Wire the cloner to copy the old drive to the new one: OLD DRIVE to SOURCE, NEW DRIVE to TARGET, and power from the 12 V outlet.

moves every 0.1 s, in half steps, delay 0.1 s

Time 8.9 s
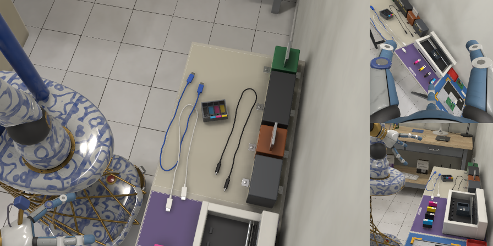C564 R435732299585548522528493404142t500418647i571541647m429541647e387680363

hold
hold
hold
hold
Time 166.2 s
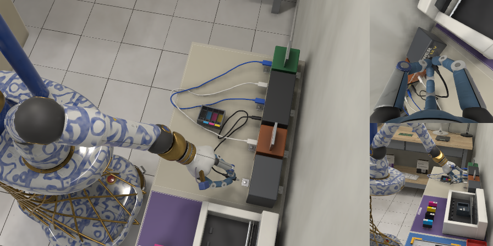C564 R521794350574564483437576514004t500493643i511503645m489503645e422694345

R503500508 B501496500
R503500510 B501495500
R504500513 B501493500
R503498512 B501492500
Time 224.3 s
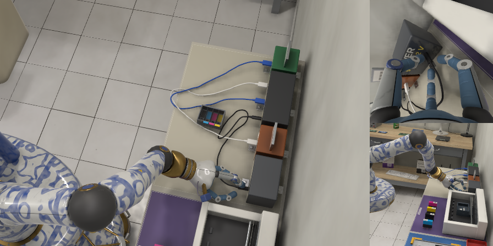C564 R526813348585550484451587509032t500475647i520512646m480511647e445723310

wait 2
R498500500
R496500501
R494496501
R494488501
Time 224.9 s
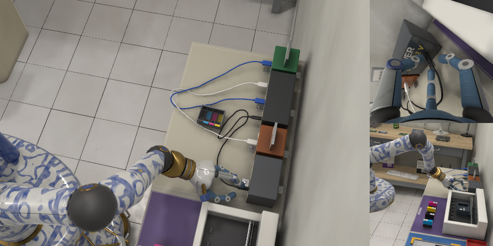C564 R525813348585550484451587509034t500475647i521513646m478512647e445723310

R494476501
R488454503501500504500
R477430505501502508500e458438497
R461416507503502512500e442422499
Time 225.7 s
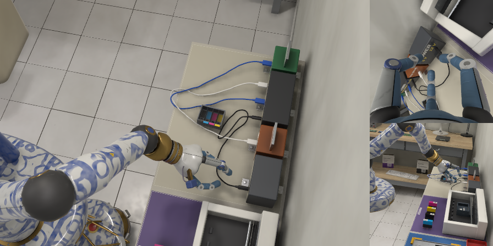C564 R513790351578561484440579512043t500470647i525514646m475514647e429702310

R467462508504504519500
R479476506502504514500m499501500
R490488503503502510500
R496496501
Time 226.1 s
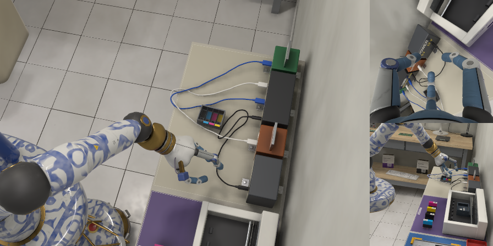C564 R506783353570570484432572515050t500467647i528516646m471516647e419695311

R498498500
hold
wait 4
B499504500
B498510500
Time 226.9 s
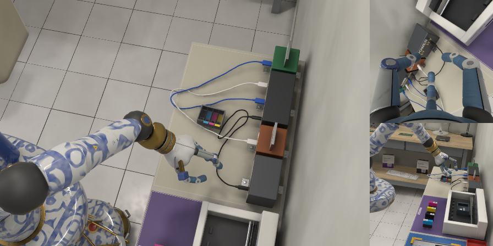C564 R506783353569571485431571516050t500467647i528516646m471516647e418694311

B496518500
B495526500
B494532500
B493537500
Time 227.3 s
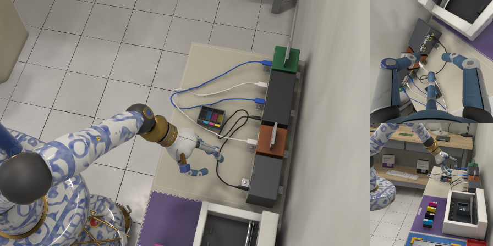C564 R507783359569571485431571516050t500467647i528516646m471516647e420694318

B492541500
B491544500
B491545500
B491544500
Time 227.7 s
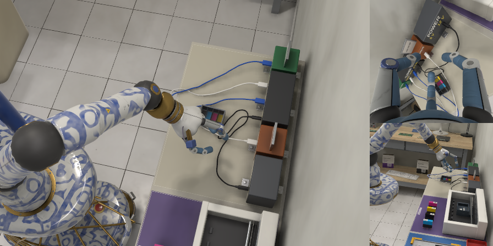C564 R511783376569571485431571516050t500467647i528516646m471516647e424694334

B491542500
B492540500
B493536500
B494531500
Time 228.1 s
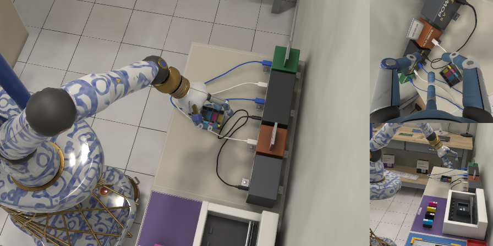C564 R515783394569571484431571516050t500467647i528516646m471516647e427694352

B495524500
B497516500
B498508500
hold
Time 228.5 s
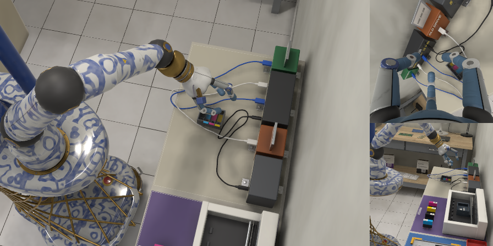C564 R517783404569571484431571516050t500467647i528516646m471516647e430694363

hold
hold
R500500500
hold
hold
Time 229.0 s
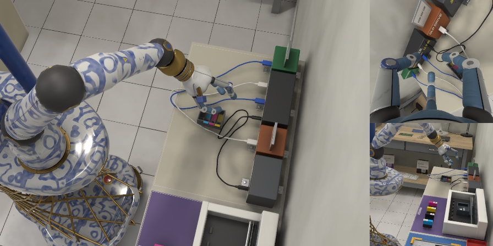C564 R517783405569571484431571516050t500467647i528516646m471516647e430694363

Rt500501500m501500500
R503502506t500506500i495497500m506497500
R510506517500500498500t500512500i491494500m510494500
R524514535499500496500t500512500i490494500m511494500
R534520551499500494500t500501499i499499499m502498499
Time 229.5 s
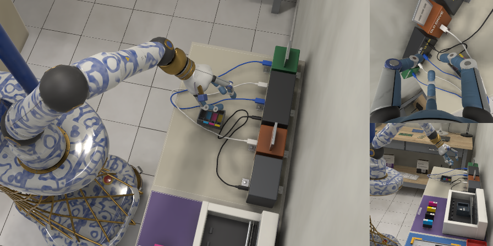C564 R519784407569570484431571516036t500475647i523513646m477513647e431695364

R543530564499500494500t500503499i495497499m505497498
R546534570499500494500t500503500i497498500m503498500
R550540571497500494500t500503500i497499500m503498500
R550544567497498492500t500502499i498499499m503498499e559566547
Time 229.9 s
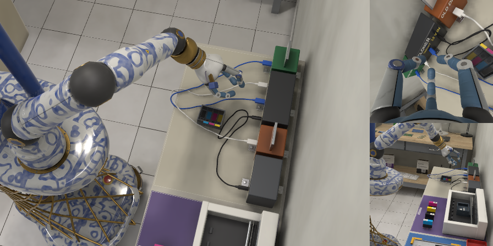C564 R528790420572568483434574515025t500480646i518510646m483510646e443704371

R549550560499498492500t500499500i501501500m500501500
R546552554499498492500t500503499i497498499m503498499
R539550543499500492500
R531544530499500494500
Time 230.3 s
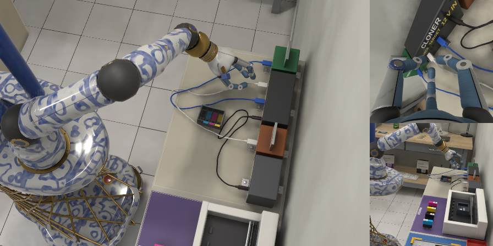C564 R538800432575564482437577514022t500481646i517510645m485509646e454718382

R520532517500498496500t500498501i502501501m499501501
R511518505500498496500t500501500i499499500m502499499
R504508502t500499501i501501501m498502501
Rt500501500i498499500m502499500
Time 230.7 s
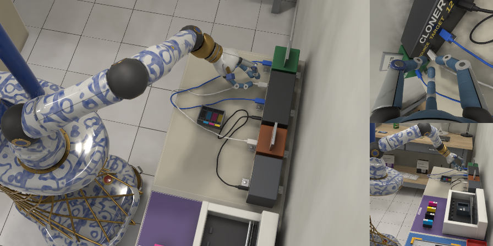C564 R542806435577562482440579513019t500482646i516509645m486508645e458725387

Rt500501500m502499500
Rt500499501i501501501m498501501
Ri502501501
hold
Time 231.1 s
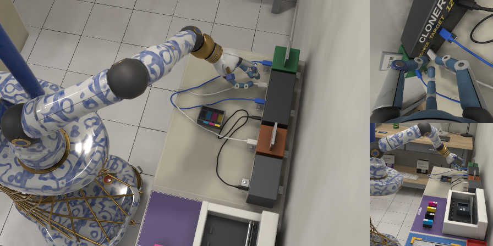C564 R542806435577562483440579513019t500482646i515509646m486508646e458726387

hold
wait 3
R502506498t500501500i499500500m501500500
R504512499
R508522499
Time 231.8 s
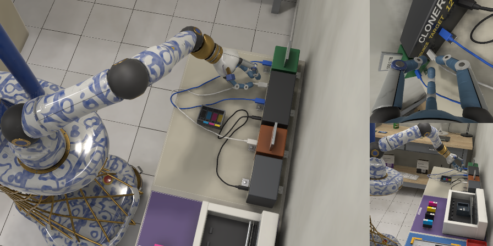C564 R542807435577562483440579514021t500481647i516510646m484509647e458726387

R510526497
R510522497
R506514499t500503500i498499500m502498500
R504506500t500505500i496497500m504497500e504510497
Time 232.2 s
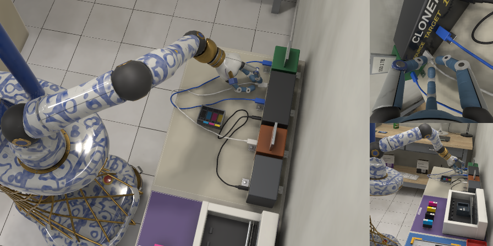C564 R544812435577562483440579514020t500482647i515509646m485509646e459729388

Rt500505500
R504500499t500504500i496497500m504498500
R504498499t500503499i497498499m503498499
Rt500507496i491495495m509495495
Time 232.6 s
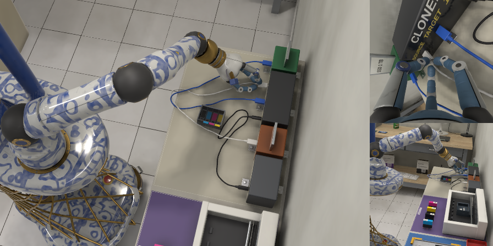C564 R545812435577562483440579514010t500488647i511507646m489507647e460731388

R502498498t500502499i498499499m503498499
R504498499t500499501i500500501m500500501
R506498497t500501500i496498499m504498499
R506500497t500508496i488493493m512494493
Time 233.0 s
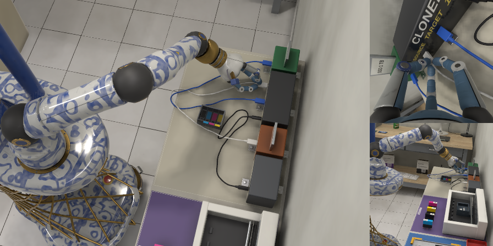C564 R546812434577562483440579514007t500490646i510506646m490506646e460731388

R506502497t500499500i500499500m499500500
Rt500497502m499501501
R506500497t500495503
Ri500499501
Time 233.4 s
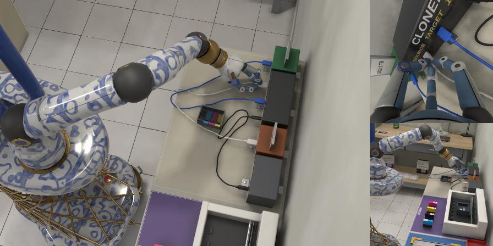C564 R546812434577562483440579514007t500490646i510507646m490506647e460731388

Rt500499500m500499500
Ri500498501
Rt500501499i500497500
Rt500503500
R506502497t500505498i493494496m507495496
R508502497t500505498m508494496
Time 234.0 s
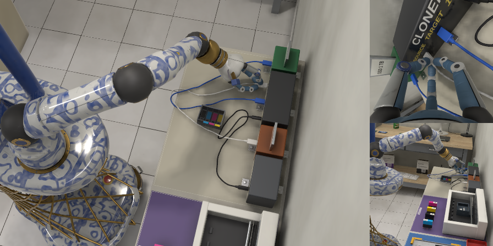C564 R546812434577562483440579514008t500490647i509507647m490507647e460731388

R511500495t500504498i493494496
R511500495i493494496m508495496
R513500496t500503498i491493495m509494495
R513498496t500504498m510493495
R513500494t500505498i489492494m511493494
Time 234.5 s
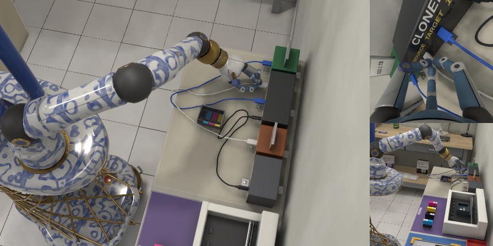C564 R546812434576562483439578514004t500493645i509507646m490507646e460731388

R513502494t500505498i488491493m512492493
R513504496t500505497i487490492m513491492
R513504496t500506497i486490492m514491492
Rt500506496i485489491m515490491
R515502496t500507496i484489490m516490490
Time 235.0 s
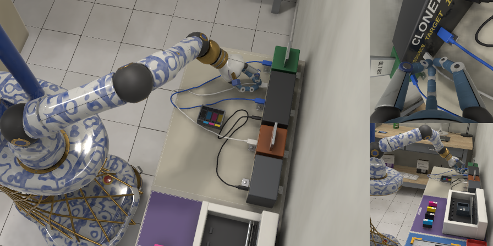C564 R546812434576562483439578514003t500495644i509507646m491507646e460731388

Rt500508495i483488489m517489489
Ri482488488m518488488
Rt500509494i481487487m519488487
Rt500510494i480486486m520487486
Ri479486486m521487486
Rt500511494i478485485m522486485
Rt500512493i477485483m523486484
Rt500512492i476484482m523485482
R513502496
R509500495t500509495i480487487m519487487
R506500497t500507496i482488488m517489488
R502500498t500501498i489491492m511492492
R500500500t500490502i501498498m499499498
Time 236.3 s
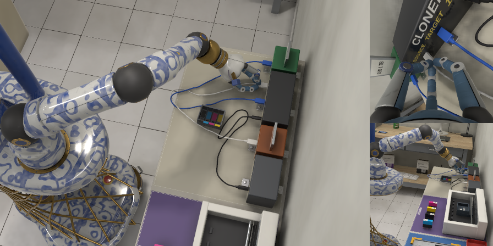C564 R546812434577562483440578514002t500496643i509507646m491507646e460731388

Rt500484503i509504500m491504500
R500498500t500484504i511506501m490506501
R498498500t500489502i511506501m489507501
R496496500t500497501i504502501m496503501
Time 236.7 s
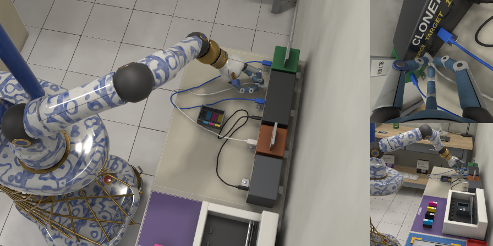C564 R546812434577562483440579514019t500482646i515509646m485508646e460731388

R496490500t500497500i503501500m497502500
R496482501
R490462501500500502500
R482442500501500504500e486464484
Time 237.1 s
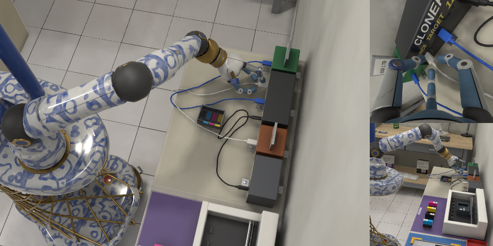C564 R545810434577562483440579514031t500477647i520511646m480512646e460729388

R472430499501500506500
R464428498501500508500t500497500i502502500m498501500
R456428499503502510500t500492500i507505500m493504500
R452432498503502510500t500492500i507505500m493504500
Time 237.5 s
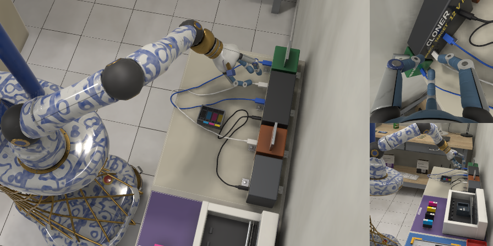C564 R540797434575565483437576514033t500475647i521512646m479512646e455720384

R452440498503500512500i506503500m494503500e468456478
R454448498503500512500e472464478
R464462496501502510500
R472472499501500510500
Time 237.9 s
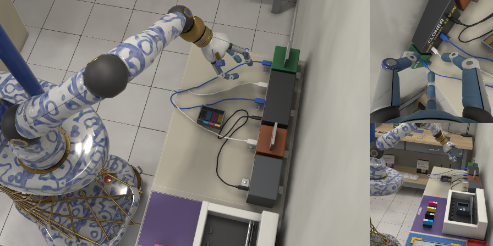C564 R530785434569571485431571516049t500467647i528516646m472516646e448710380

R482482500501500508500
R490488499
hold
R500500500500500502500
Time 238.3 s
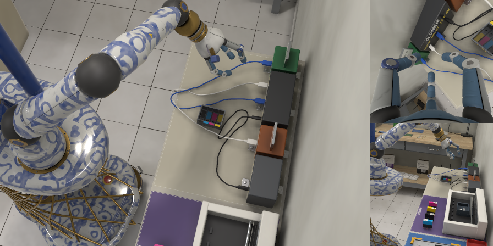C564 R525780434566574485428567516050t500467647i528516646m472516646e445706378

hold
hold
hold
hold
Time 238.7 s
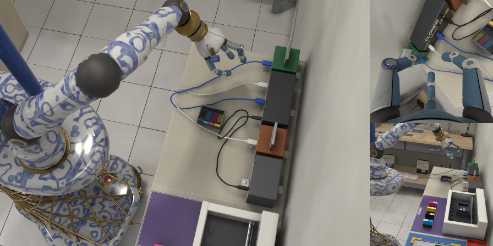C564 R525780434565574485427567516050t500467647i528516646m472516646e445707378

hold
hold
hold
hold
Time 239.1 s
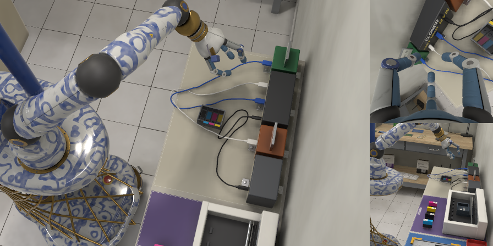C564 R525780434565574485427567516050t500467647i528516646m472516646e445707378

hold
hold
hold
hold
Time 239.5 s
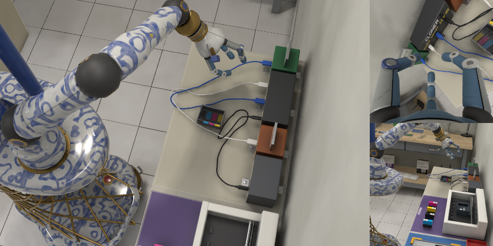C564 R525780434565574485427567516050t500467647i528516646m472516646e445707378

done
